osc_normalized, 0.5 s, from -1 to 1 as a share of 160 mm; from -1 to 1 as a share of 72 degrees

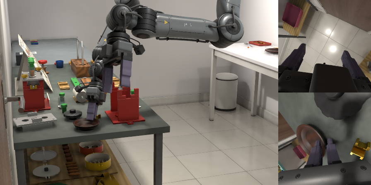R 520 0 24, 27 48 -83, -42 -72 -55, 17. L 527 493 289, 18 44 -88, 29 -88 -38, 94. Base. Camera 791 1629 593, -27 -92 -27, -96 28 0

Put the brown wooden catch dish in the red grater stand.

[0.007, 0.013, -0.015, 0.001, 0.001, 0.001, 1.00, 0.000, 0.000, 0.000, 0.000, 0.000, 0.000, -1.00, 0.000, 0.000, 0.000]
